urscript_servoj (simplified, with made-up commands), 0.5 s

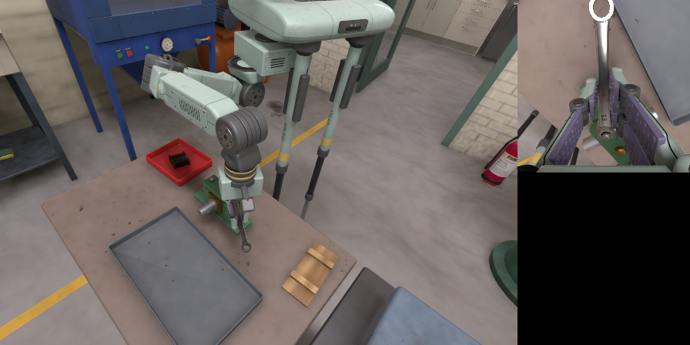R joints -13 114 -85 86 -66 95 29, 493 469 104, -1 1 -100, 96 -29 -1, 13. Torso joints 612. Base. Camera 688 808 620, -42 -60 -69, -86 51 8
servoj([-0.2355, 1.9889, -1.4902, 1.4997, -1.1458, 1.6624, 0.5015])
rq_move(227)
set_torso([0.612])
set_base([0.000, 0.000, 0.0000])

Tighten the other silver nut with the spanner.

servoj([-0.1636, 1.9876, -1.4890, 1.4983, -1.1596, 1.6756, 0.9487])
rq_move(255)
set_torso([0.613])
set_base([0.000, 0.000, -0.0002])
